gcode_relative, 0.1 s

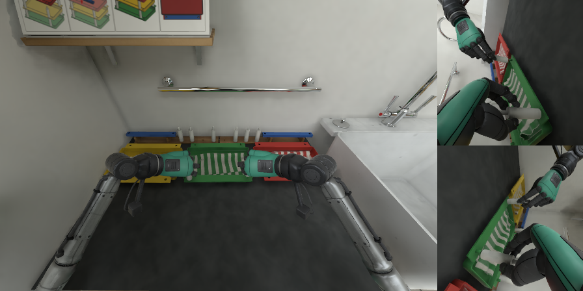R 490 -111 109, 71 -1 -71, 1 100 -1, 13, tips 17 31 124, 21 60 126, 6 59 125, -10 43 56, -22 42 51. L 490 108 92, 62 -4 -78, -1 100 -5, 9, tips 13 -33 124, 29 -59 125, 5 -55 124, -10 -43 56, -22 -42 51. Base. Head 0 33. Camera 167 0 511, 73 0 -69, 0 -100 0

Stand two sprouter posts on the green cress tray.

T1 G91 G1 X0.0 Y0.0 Z0.0 A0.0 B0.0 C0.0 S0.0
T1 M100 (thumb) -0.3 -0.5 0.9
T2 G91 G1 X0.0 Y0.0 Z0.0 A0.0 B0.0 C0.0 S0.3
